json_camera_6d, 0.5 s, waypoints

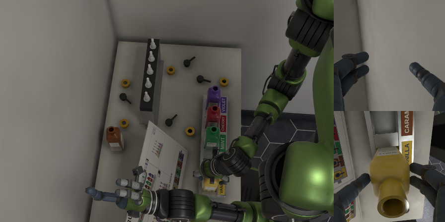R 164 253 1436, 6 42 90, 99 5 -9, 60, tips 0 -38 145, 12 39 147, -12 38 147. L -136 177 864, -48 -37 -79, -88 18 45, 63, tips 0 41 146, 12 -40 147, -12 -40 146. Base. Camera 1548, -1 -41 -91
{"right": {"position": [0.164, 0.253, 1.436], "rotation": [0.083, -0.904, 0.420, 0.995, 0.050, -0.088], "gripper": 0.060, "thumb": [0.000, -0.038, 0.145], "index": [0.012, 0.039, 0.147], "middle": [-0.012, 0.038, 0.147]}, "left": {"position": [-0.136, 0.177, 0.864], "rotation": [0.027, -0.910, 0.413, -0.876, 0.178, 0.449], "gripper": 0.063, "thumb": [0.000, 0.041, 0.146], "index": [0.012, -0.040, 0.147], "middle": [-0.012, -0.040, 0.146]}, "base": [0.000, 0.000, 0.000]}

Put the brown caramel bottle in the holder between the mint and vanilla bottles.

{"right": {"position": [0.164, 0.244, 1.416], "rotation": [0.083, -0.904, 0.419, 0.995, 0.050, -0.088], "gripper": 0.064, "thumb": [0.000, -0.041, 0.145], "index": [0.012, 0.040, 0.147], "middle": [-0.012, 0.039, 0.147]}, "left": {"position": [-0.136, 0.177, 0.863], "rotation": [0.027, -0.910, 0.413, -0.876, 0.178, 0.448], "gripper": 0.063, "thumb": [0.000, 0.041, 0.146], "index": [0.012, -0.040, 0.147], "middle": [-0.012, -0.039, 0.146]}, "base": [0.000, 0.000, 0.000]}
